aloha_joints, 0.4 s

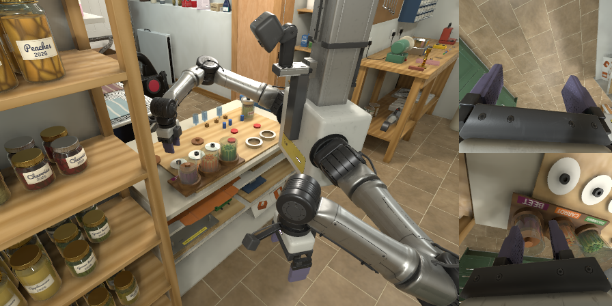R joints 113 31 -111 94 -69 84 -94, 538 -155 172, -7 -4 -100, -47 -88 7, 42. L joints 137 95 -111 130 -75 112 -142, 299 449 223, 0 0 -100, 0 -100 0, 94. Torso joints 397. Base. Camera 512 794 756, -18 -81 -56, -98 21 0
[2.389, 1.655, -1.931, 2.262, -1.316, 1.958, -2.472, 1.00, 1.964, 0.547, -1.945, 1.649, -1.209, 1.467, -1.643, 0.44, 0.397, 0.000, 0.000, 0.000]

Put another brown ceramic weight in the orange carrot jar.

[2.389, 1.655, -1.931, 2.261, -1.317, 1.959, -2.472, 1.00, 1.860, 0.537, -1.985, 1.366, -1.240, 1.552, -1.894, 0.44, 0.397, 0.000, 0.000, 0.000]
